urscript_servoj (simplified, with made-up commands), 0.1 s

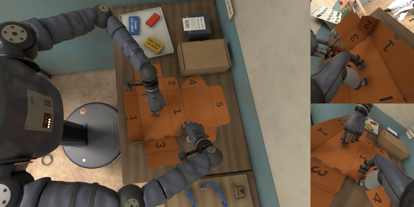R joints 77 17 -87 38 122 -78 -76, 621 -108 55, -17 -1 -99, -4 100 0, 16, tips 15 31 125, 24 62 126, 6 62 125, -10 40 66, -21 39 60. L joints 62 36 -81 98 80 -50 -26, 490 40 18, 2 0 -100, -17 99 0, 32, tips 15 -23 124, 24 -71 126, 6 -70 125, -10 -40 66, -22 -39 59. Torso joints 698. Base. Camera 474 -149 902, 3 23 -97, 99 -12 0
right: servoj([1.3359, 0.2975, -1.5179, 0.6643, 2.1226, -1.3574, -1.3222])
right: rq_move(212)
right: set_thumb([0.015, 0.031, 0.125])
right: set_index([0.024, 0.062, 0.126])
right: set_middle([0.006, 0.062, 0.125])
right: set_ring([-0.010, 0.040, 0.066])
right: set_little([-0.021, 0.039, 0.060])
left: servoj([1.0754, 0.6318, -1.4147, 1.7026, 1.4036, -0.8745, -0.4458])
left: rq_move(170)
left: set_thumb([0.015, -0.023, 0.124])
left: set_index([0.024, -0.071, 0.126])
left: set_middle([0.006, -0.070, 0.125])
left: set_ring([-0.010, -0.040, 0.066])
left: set_little([-0.022, -0.039, 0.059])
set_torso([0.698])
set_base([0.000, 0.000, 0.0000])

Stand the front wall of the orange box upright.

right: servoj([1.3352, 0.3098, -1.5178, 0.6908, 2.1202, -1.3504, -1.3097])
right: rq_move(211)
right: set_thumb([0.015, 0.030, 0.125])
right: set_index([0.023, 0.062, 0.126])
right: set_middle([0.006, 0.063, 0.125])
right: set_little([-0.021, 0.039, 0.059])
left: servoj([1.0749, 0.6283, -1.4193, 1.6993, 1.3971, -0.8770, -0.4428])
left: rq_move(168)
left: set_thumb([0.015, -0.024, 0.124])
left: set_index([0.024, -0.073, 0.126])
left: set_little([-0.021, -0.039, 0.059])
set_base([0.000, 0.000, 0.0001])
